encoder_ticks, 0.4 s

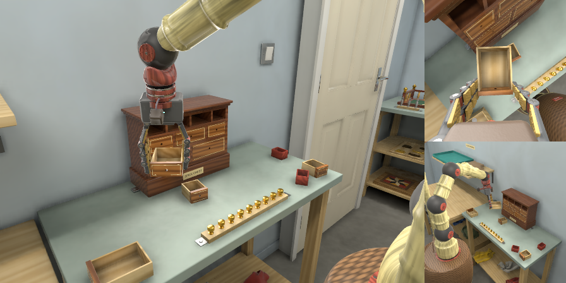R joints -40 -3 38 84 -10 55 63, 491 330 166, 17 -5 -98, -32 -95 -1, 78. Torso joints 93. Base. Camera -142 471 462, 86 -36 -35, -39 -92 0
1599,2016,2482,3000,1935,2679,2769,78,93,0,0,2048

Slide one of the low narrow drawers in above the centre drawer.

1750,1959,2450,3038,2015,2688,2238,67,93,0,0,2048
